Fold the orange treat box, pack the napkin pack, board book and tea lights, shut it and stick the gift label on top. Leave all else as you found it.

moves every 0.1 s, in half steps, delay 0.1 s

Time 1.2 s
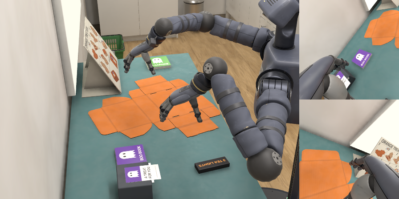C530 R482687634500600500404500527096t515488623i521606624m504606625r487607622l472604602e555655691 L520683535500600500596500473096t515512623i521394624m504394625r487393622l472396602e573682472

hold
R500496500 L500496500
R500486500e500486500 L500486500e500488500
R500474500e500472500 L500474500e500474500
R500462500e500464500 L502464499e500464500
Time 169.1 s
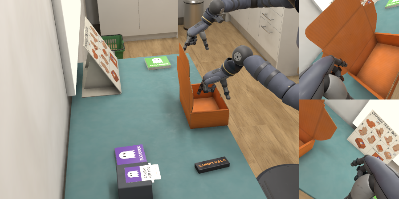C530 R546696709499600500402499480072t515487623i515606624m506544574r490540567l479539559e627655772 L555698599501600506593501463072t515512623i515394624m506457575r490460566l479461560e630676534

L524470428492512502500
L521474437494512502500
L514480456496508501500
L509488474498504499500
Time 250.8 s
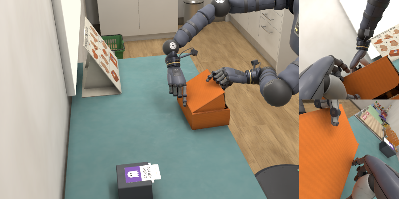C530 R524722636500600500520500402072t516488623i517607623m506543574r490540566l478539560e573642703 L560705634425565512566574512039t515491624i515418625m507457573r490459564l479460558e602672554

Ll500501501
Rt502499500i502500500 Lt500495500m500500502r500501501
Lm499500503
Rt501501500
Ri501501500 L494506500
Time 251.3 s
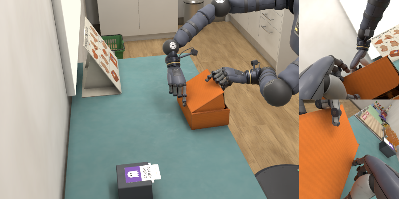C530 R524722637500600500520500402074t516486622i516605624m506543574r490540566l478539560e573642703 L559705634425565512566574512038t515491624i515418625m506457573r490460566l478461559e602672554

L494514500t499495499m500499503
L496522501t499494499
Rt502502501 L496526499
Rt502503501i503500500 L494522500
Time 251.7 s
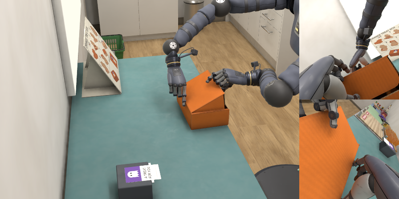C530 R524721637500600500520500402074t514486622i514606623m506543574r490540566l478539560e573642703 L560707634425565512566575512038t515490624i515418625m506457573r490460566l478461559e603673554

Ri504500500
Rt503503501 Lt500495500m500499504
Rt504503502 L489506499m500499505
Ri505500500
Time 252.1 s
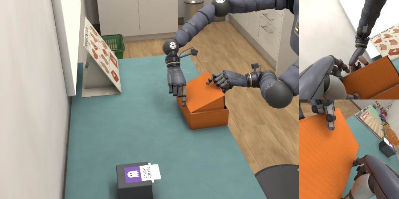C530 R524721637500600500520500402072t514487622i514605623m506543574r490540566l478539560e573642703 L560708634424564511565575512037t515490624i515418625m506457573r490460566l478461559e603675554

Rt504503501i505499501 Lt500495501
Ri505498501 Lm500499505
Ri505497502 Lm500499506
Rt504501501i505496502
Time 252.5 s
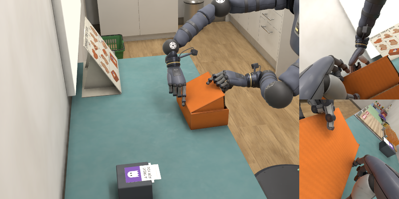C530 R524721637500600500520500402069t514489623i514603624m506543574r490540566l478539560e573642703 L560708634424564511565575512037t515489625i515418625m506457573r490460566l478461559e603675554

Ri505495502
Ri505494502
Lm500498506
Rt505502501i506495502
Ri506494502 Lt500496499
hold
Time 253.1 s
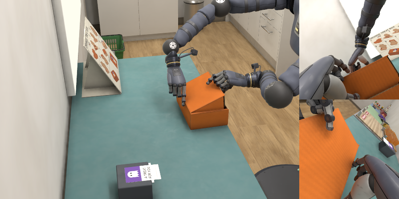C530 R524721636500600500520500402070t515488623i515601625m506543574r490540566l478539560e573642703 L560709634424564511565575512037t515489625i515418625m507457574r490460566l478461559e603675554

Ri505494502
Ri505494502
hold
Ri505493502
hold
Lt500496500
Lm499498506
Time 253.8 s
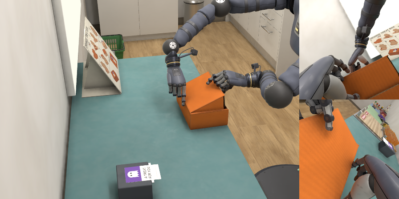C530 R524721636500600500520500402069t515488623i515599625m506543574r490540566l478539560e573642703 L560709634424564511565575512037t515489624i515418625m506457574r490460566l478461559e603675555

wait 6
Lt500496501
hold
hold
hold
hold
Lt500497499
Rt503502501
L487506498501500496500
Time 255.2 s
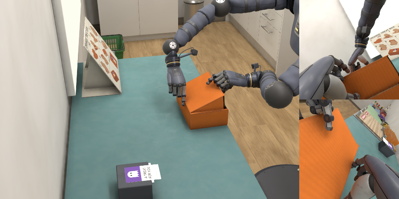C530 R524721636500600500519500402068t515488623i515599626m506543574r490540566l478539560e573642703 L561709634424564512565575512037t515489625i515418625m506457574r490460566l478461559e603675554

L487510498504500484500e496488493
L484514496507500475500e497484489
L482514495506500471500m500498506
L484512496505500469500t501498500
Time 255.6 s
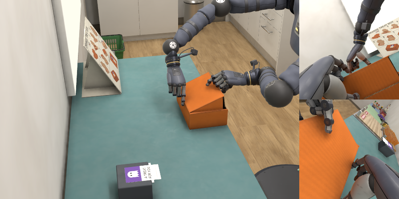C530 R524721636499600500519500402067t515488623i515597626m506543574r490540566l478539560e573642703 L560710634433573513574566514035t515488624i515418625m506457573r490460566l478461559e603673553

Rt503502501 L489506499508500466500
L498498501508500464500t500498500e495478485
Rt501501500i505497501 L502494501503500463500m500501497
Rt498499499i503498500 L501496504501498462500m500501495
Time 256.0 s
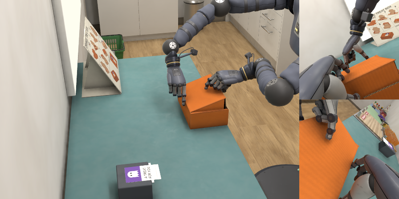C530 R524721636500600499520499402064t518490624i518595627m506543574r490540566l478539560e573642703 L560711634453587516588544517038t515489624i515418625m506455579r490460566l478461559e603670550

Rt497498499i503499500 L501502504499498461500m500501496
Ri501500500 L505510503497498470500e488486508
Ri500501500 L507524504493498492500t500501500
Ri499500500 L507532504490498507500t500502500
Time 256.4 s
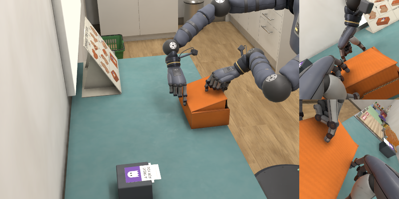C530 R525721636500600499520499402066t516488623i519595626m506543574r490540566l478539560e573642703 L562712634474596514596523518036t515487624i515416625m506456575r490460566l478461559e600666551

Ri499500500 L507532504490498507500
L505528503492498502500
Ri499500500 L502522501496498499500
L502524499i500504500
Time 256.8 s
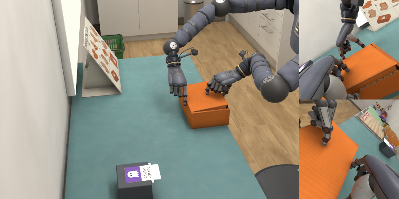C530 R525721636500600500521499402066t516488623i517595626m506543574r490540566l478539560e573642703 L563717635469595507594529518039t515489624i515414625m506456575r490460566l478461559e600669555

Ri499500500 L499526498i500505501
Ri500501500 L499526498i500506501
Ri500501500 Li501507501
Li501508501
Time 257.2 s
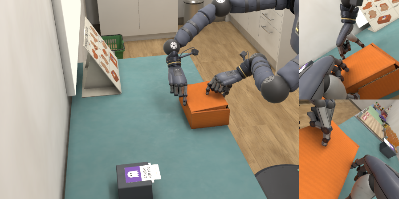C530 R525721636500600500521500402066t516488623i516596626m506543574r490540566l478539560e573642703 L563717635467594507593531518040t515489624i514413625m506456575r490460566l478461559e600670556

Li501509501
Ri500501499 Li501510501
Ri501502499 Li501511500
hold
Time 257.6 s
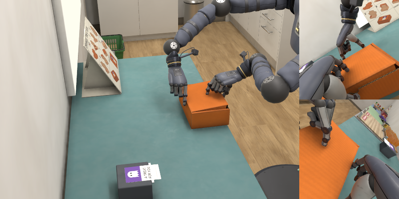C530 R525721636500600500521500402066t516488623i515595626m506543574r490540566l478539560e573642703 L563717635467594507593532518040t515489624i514413625m506456575r490460566l478461559e600671556

Li502512500
hold
Ri500501500 Li502512500
Ri500500501 Li502513500
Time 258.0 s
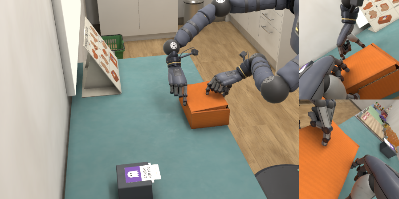C530 R525721636500600500521500402067t516488623i516596625m506543574r490540566l478539560e573642703 L563717635467594507593532519039t515489624i515414625m506456575r490460566l478461559e600670556

Ri500499501 Li501513500
Li501513500
Ri501499500 Li501514500
Ri501500500
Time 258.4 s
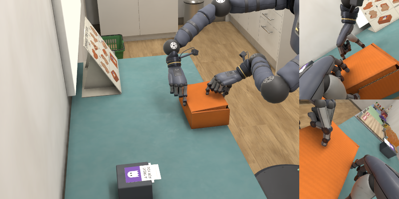C530 R525721636500600500521500402067t516488623i515596626m506543574r490540566l478539560e573642703 L563717635467594507593532519039t515489624i515415625m506456575r490460566l478461559e600670556

Li501515500
Ri501501499
Ri501501499
Li502515499
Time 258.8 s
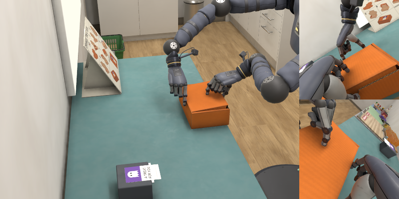C530 R525721636500600500521500402067t516488623i516596626m506543574r490540566l478539560e573642703 L562717635467594507593532519039t515489624i515416625m506456575r490460566l478461559e600670556

Ri500502500
Ri500501500 Li502516499
Ri500500501
Ri500499500
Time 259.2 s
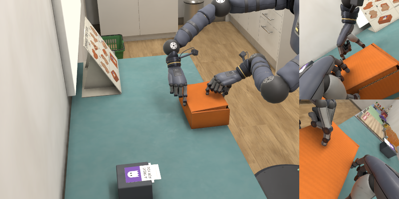C530 R525721636500600500521500402067t516488623i516597626m506543574r490540566l478539560e573642703 L562717635467594507593532519038t515489624i515416625m506456575r490460566l478461559e600670556

Ri500498500
hold
Ri501500500
Li501516499
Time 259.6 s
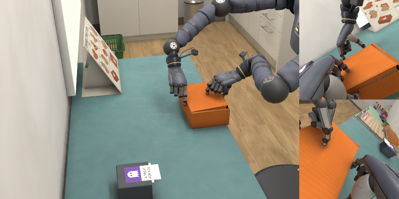C530 R525721636500600500521500402067t516488623i515596626m506543574r490540566l478539560e573642703 L562717635467594507593532519038t515489624i515416625m506456575r490460566l478461559e600670556

Ri501500500
Ri500499501
hold
Ri500498501 Li501517499
hold
Ri501499500
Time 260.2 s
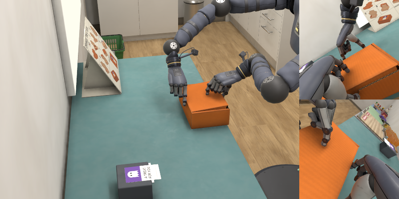C530 R525721636500600500521500402066t516488623i515596627m506543574r490540566l478539560e573642703 L562717635467594507593532519038t515489624i515417625m506456575r490460566l478461559e600670556

Ri501501499
Ri501502499
Ri500503499
L504520499
Ri500501500 L504508499
L506496498501502496500e497490497
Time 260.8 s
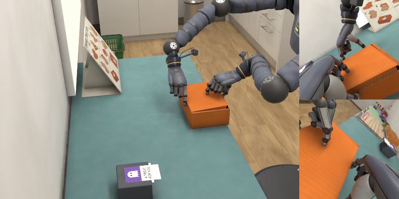C530 R525722636500600500521500402067t516488623i516597625m506543574r490540566l478539560e573642703 L562717635467594507593531518038t515489624i515417625m506456575r490460566l478461559e600670556

Ri500502500 L508484498500506508500
Ri500506499 L510478499501508516500i501510499
Ri500507498 L506484500i500494501
Li499487501
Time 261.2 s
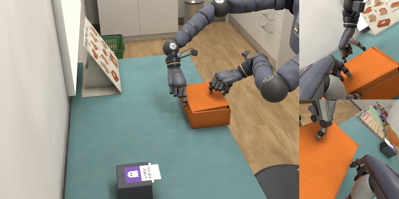C530 R525722636500600500521500402069t516488623i516601625m506543574r490540566l478539560e573642703 L563714635462592508592536515030t515489624i516432624m506456575r490460566l478461559e600669554

L500500500500500500500i499487500
Li499492500
hold
hold
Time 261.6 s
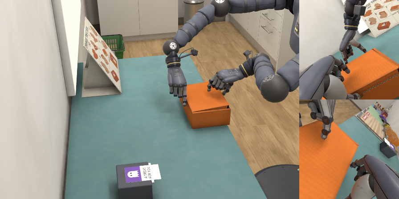C530 R525722636500600500521500402069t516488623i516601625m506543574r490540566l478539560e573642703 L563713635461592508592537515037t515489624i515418625m506456575r490460566l478461559e600668554

hold
hold
hold
hold
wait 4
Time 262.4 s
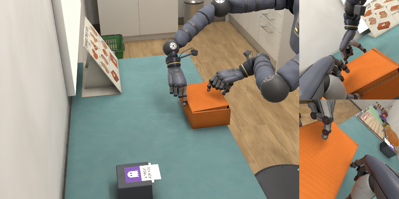C530 R525722636500600500521500402069t516488623i516601625m506543574r490540566l478539560e573642703 L563713635461592508592537515038t515489624i515417626m506456575r490460566l478461559e600668554

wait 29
R506494505501506502500 L499504502
R511490507501512502500 L495506506
R509492508500508500500 L493504504
L490500501
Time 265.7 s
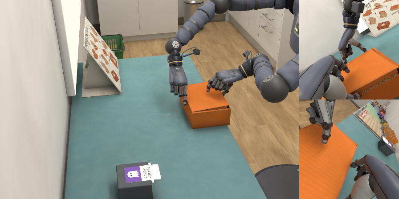C530 R526721637499600500516500401069t516488623i516601625m506543574r490540566l478539560e573639706 L563714635461592508592537515038t515489624i515417626m506456575r490460566l478461559e600669555

L491490499
L493480498
Ri500505498 L495472497
R502500499i500506498 L496470499t500497500
